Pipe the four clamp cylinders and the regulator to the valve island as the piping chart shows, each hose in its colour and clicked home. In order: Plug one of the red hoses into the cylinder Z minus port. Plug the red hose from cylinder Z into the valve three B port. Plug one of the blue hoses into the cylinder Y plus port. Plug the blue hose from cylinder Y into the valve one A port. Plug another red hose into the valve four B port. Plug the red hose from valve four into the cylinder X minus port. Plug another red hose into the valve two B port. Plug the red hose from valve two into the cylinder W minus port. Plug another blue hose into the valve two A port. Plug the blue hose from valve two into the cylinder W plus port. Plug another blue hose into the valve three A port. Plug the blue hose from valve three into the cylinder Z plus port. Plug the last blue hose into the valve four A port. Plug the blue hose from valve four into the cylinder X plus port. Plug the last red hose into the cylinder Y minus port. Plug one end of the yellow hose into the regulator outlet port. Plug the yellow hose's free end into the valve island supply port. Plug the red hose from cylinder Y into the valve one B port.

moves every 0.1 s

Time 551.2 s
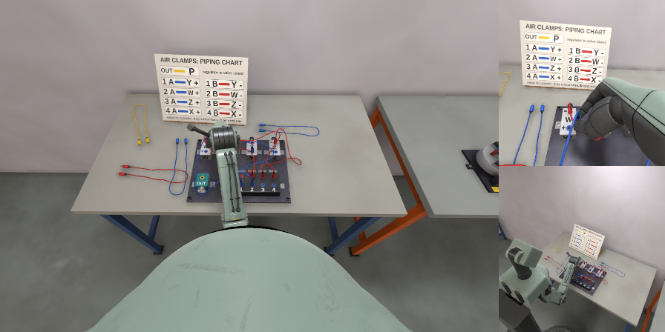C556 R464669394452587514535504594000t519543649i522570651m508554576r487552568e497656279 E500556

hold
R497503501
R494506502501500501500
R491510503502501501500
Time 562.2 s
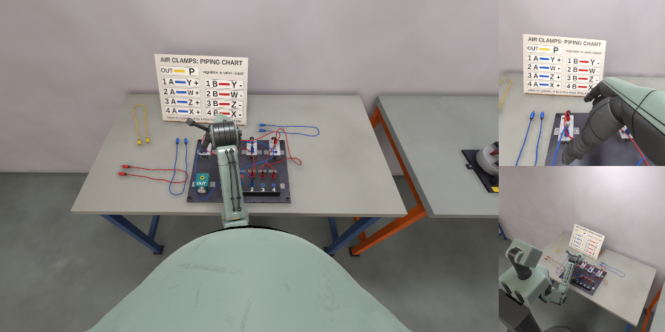C556 R466659393453586518535500594081t519488648i519624649m508552590r487549579e498655280 E500556

hold
hold
R504500504500498498500t500507501i500497501
R509501508499496497500t500511501i500493501
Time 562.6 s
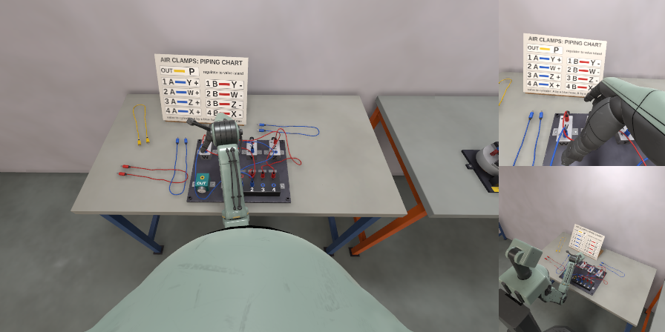C556 R467659394454587517534499594081t519488648i520624649m508552590r487549579e498655281 E500556

R515502513498493495500t500513501i500490501
R521502519497490492500t500512500i500490500
R528500525497488489500t500511500i500490500
R534499529498486488500t500510499i500490500
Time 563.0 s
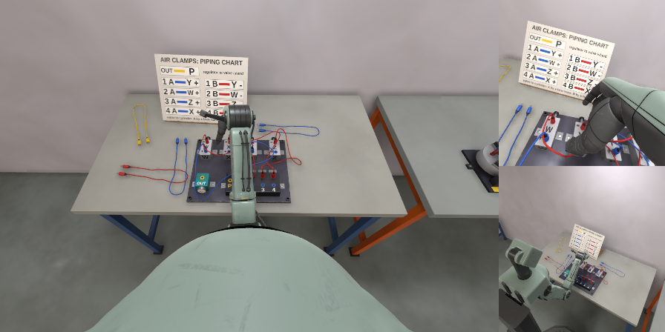C556 R478660404465593506517500599056t519506649i520609650m508552590r487549579e500650292 E500556

R538497532499485487500t500510495i500489498
R540495534499486487500t501511487i500489492
R541494534500487488500t502511482i501490486
R542494534501488489500t502506487i502491483
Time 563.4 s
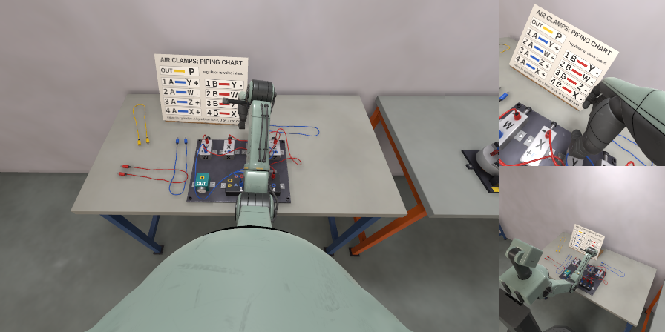C556 R497659418482598498495501600033t521521634i520594639m508552590r487549579e507639309 E500556

R542497534502488489500t501506491i502491488
R540501532502488489500t501507497i502491494
R535507528503489489500t500510498i501490499
R529512524503490491500t500509500i500495500
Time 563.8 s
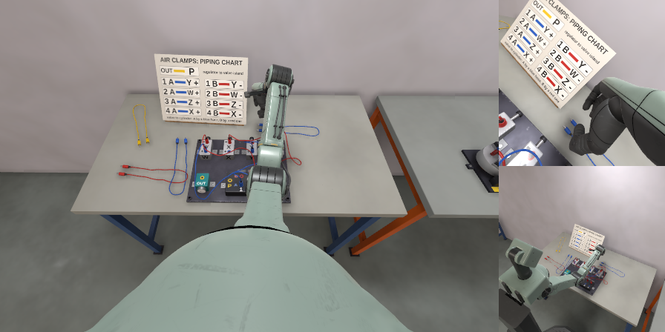C556 R513659431497600498478501598021t522528629i523584630m508552590r487549579e514626321 E500556

R522517518503492493500i500495500
R517520514503495495500t501500500i500497500
R511524509502497496500t500499500
R508525506502498497500t500501500
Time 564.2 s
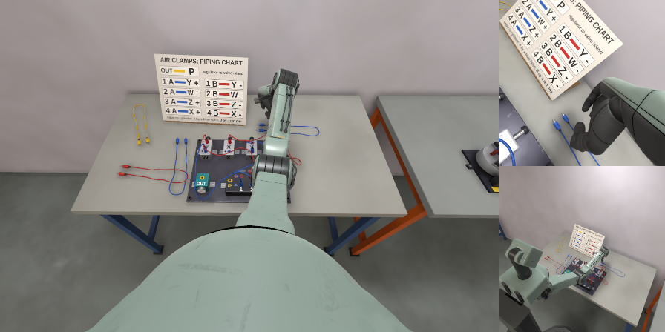C556 R521668437505600501469501595015t522532629i523579631m508552590r487549579e518620326 E500556

R506527505502498498500t500500499i500498499
R505525504502498498500t500506497i501492497m500500497r500500498
R504520504t500501500i500499500m500500499r500499500
R503516503501499499500t500505499i500497499m500500499r500500499
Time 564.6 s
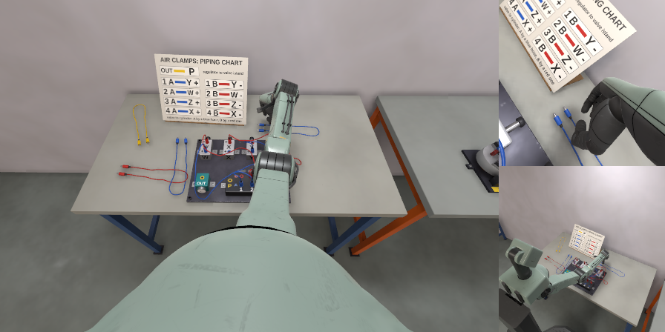C556 R524679440508600502466500594009t522535628i524575629m508552588r487548579e519618327 E500556

R502511502501499499500t500499502i499504502m500500502r500500501
R501507501t500499501
R500503500
R500501500t500499500i500501500
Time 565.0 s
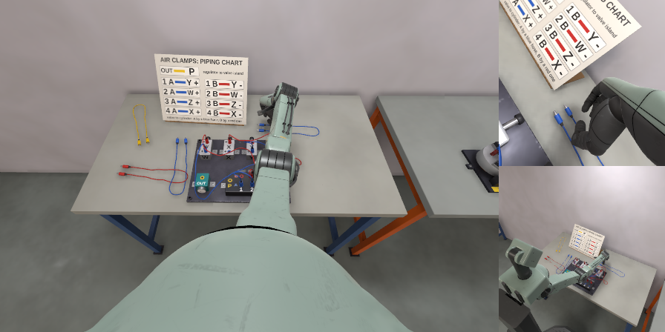C556 R525682440508600503465500594011t522535629i523578631m508552590r487549579e519617328 E500556

hold
hold
hold
R497503499501500498500
R494507498501500496500
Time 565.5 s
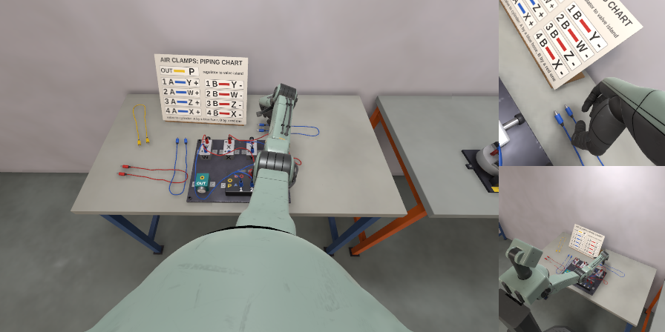C556 R524683440509599504465500594011t522535629i523578631m508552590r487549579e518618327 E500556

R489513497502500494500
R486517497503501492500
R484522496503501491500
R485522497503500490500
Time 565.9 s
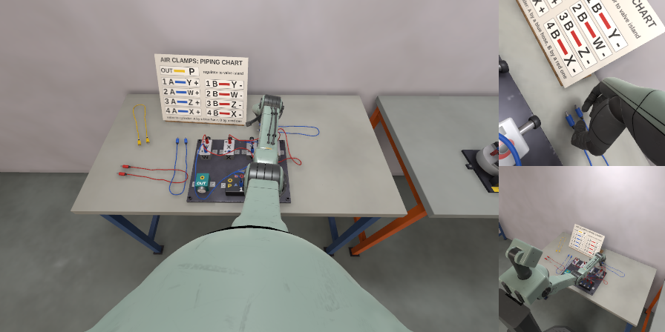C556 R518691439522597508466500594011t522535629i523578631m508552590r487549579e513625323 E500556

R489520498503500492500
R495517498502500495500
R501512499501500497500
R504509499
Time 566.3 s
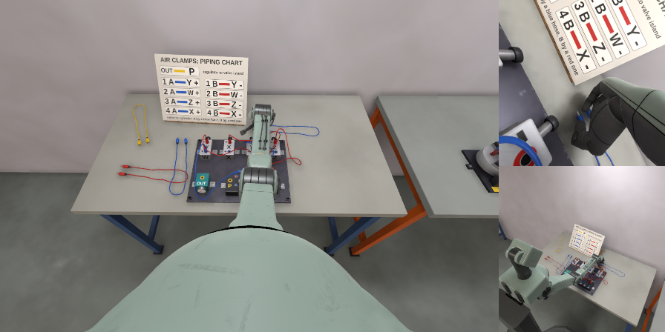C556 R517698438529595510466501594011t522535629i523578631m508552590r487549579e509627321 E500556

R505505500501500499500
R505503500
R504502499
hold
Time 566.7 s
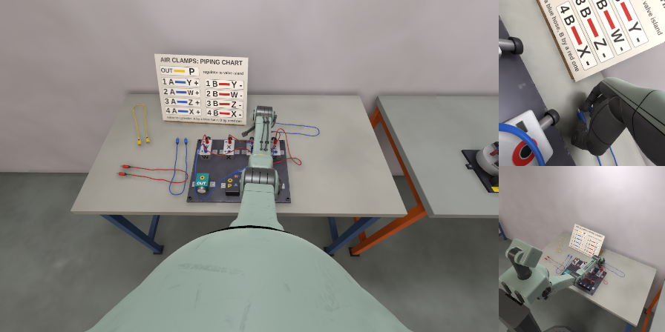C556 R519699438530595511466500594011t522535629i523578630m508552590r487549579e510627321 E500556

R501501500
R500501500
hold
hold
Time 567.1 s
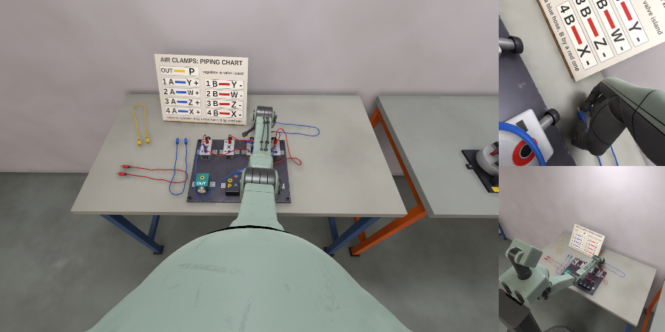C556 R519699438530595511466500594011t522535629i523578630m508552590r487549579e510627321 E500556

R500501500
R500502500
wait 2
Rt500503500i500497500
Rt500505500i500496500
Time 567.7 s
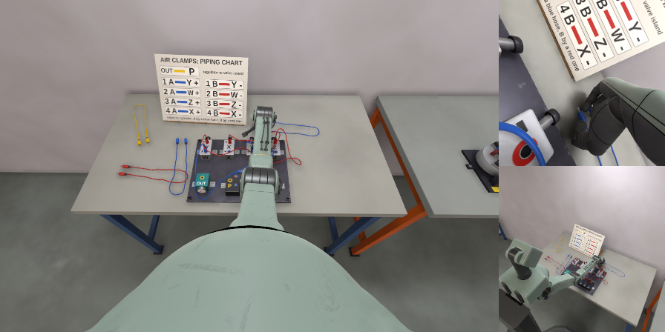C556 R519699438530595511466500594011t522535629i523577630m508552590r487549579e510627321 E500556

Ri500496500
Ri500496501
Ri500496501
Rt500501500i500496501
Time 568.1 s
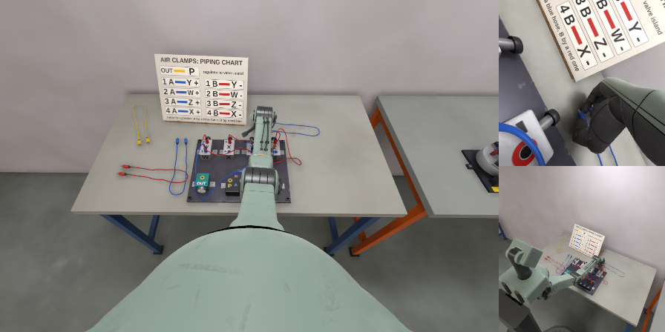C556 R519699438530595511466500594004t522540629i524573630m508552590r487549579e510627321 E500556

Rt500502500i501495500
Rt500499500i500499500
Rt500503498i500497498m500500499r500500499
Rt501507496i501494497m500499496r500500496
